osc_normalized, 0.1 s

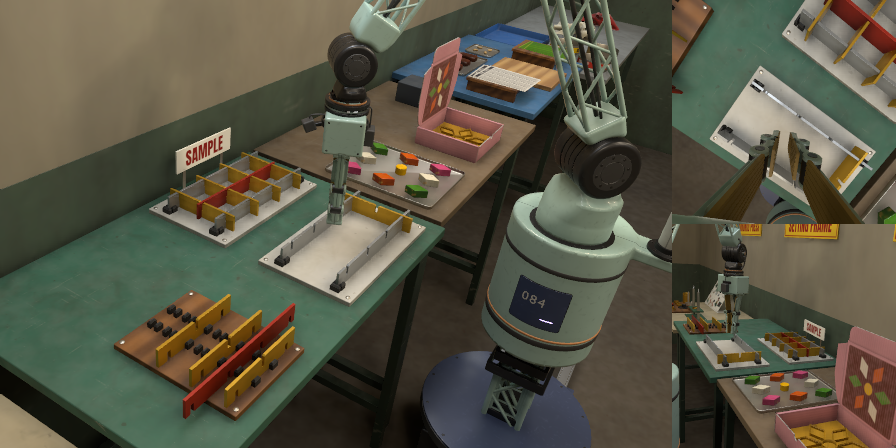R 388 -442 930, -3 1 -100, -88 -47 2, 18. Base. Camera 1462 109 1635, -76 -39 -52, -51 85 12

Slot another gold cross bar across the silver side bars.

[0.145, -0.014, 0.001, -0.005, 0.001, 0.092, 0.80, 0.000, 0.000, 0.000]
